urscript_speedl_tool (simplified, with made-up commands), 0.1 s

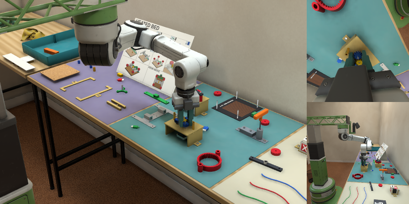R 100 853 1423, 0 100 0, -98 0 -19, 26. Base. Camera 934, -1 47 88, 100 3 0

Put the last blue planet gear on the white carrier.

speedl(in_tool([0.000, 0.000, 0.000, 0.00, 0.00, 0.00]), a=5)
rq_move(145)
set_base([0.000, 0.000, 0.00])
